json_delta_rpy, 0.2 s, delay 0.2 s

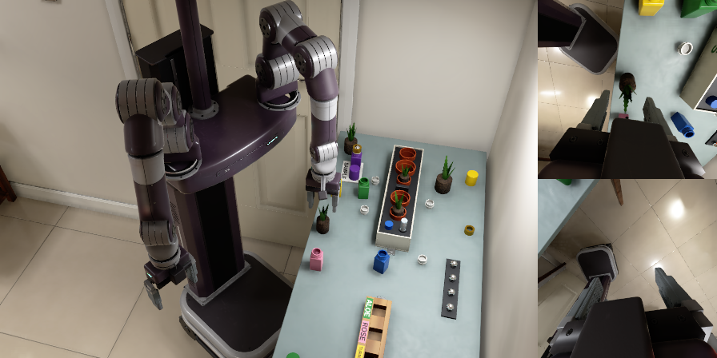R 299 -405 1053, 0 0 -100, 0 -100 0, 94. L 291 133 919, 1 0 -100, 87 50 1, 61. Base. Camera 1060 -754 2210, -53 47 -71, 70 72 -5

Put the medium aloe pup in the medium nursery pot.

{"right": {"position": {"x": 0.4, "y": 0.1, "z": -0.1}}, "left": {"position": {"x": -0.5, "y": -0.3, "z": -20.5}, "grip": 0.61}}
